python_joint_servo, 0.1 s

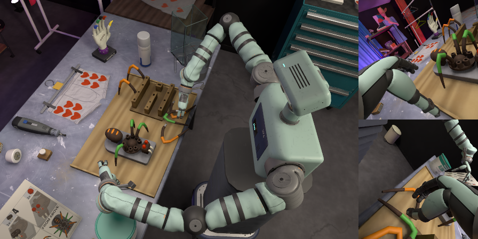R joints 80 86 -106 123 128 -22 -55, 365 -219 1061, 13 8 -99, 20 97 10, 22, tips 13 22 104, 20 56 105, 5 57 105. L joints 65 31 -35 44 121 -74 -20, 635 125 1126, -5 -40 -92, -62 73 -28, 81, tips 13 10 103, 18 -89 104, 3 -90 105. Torso joints 402. Base. Camera 401 546 2173, -2 -55 -83, -100 -3 5
right.servo_j([1.398, 1.494, -1.843, 2.142, 2.235, -0.384, -0.954])
right.gripper.move(0.022)
right.move_thumb(0.013, 0.022, 0.104)
right.move_index(0.020, 0.056, 0.105)
right.move_middle(0.005, 0.057, 0.105)
left.servo_j([1.128, 0.547, -0.606, 0.774, 2.120, -1.292, -0.350])
left.gripper.move(0.081)
left.move_thumb(0.013, 0.010, 0.103)
left.move_index(0.018, -0.089, 0.104)
left.move_middle(0.003, -0.090, 0.105)
torso.move(0.402)
base.move(0.000, 0.000, 0.000)

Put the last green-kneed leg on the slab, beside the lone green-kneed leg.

right.servo_j([1.275, 1.441, -1.778, 2.078, 2.293, -0.391, -1.084])
right.move_index(0.020, 0.057, 0.105)
right.move_middle(0.006, 0.057, 0.105)
left.servo_j([1.127, 0.548, -0.605, 0.773, 2.122, -1.293, -0.352])
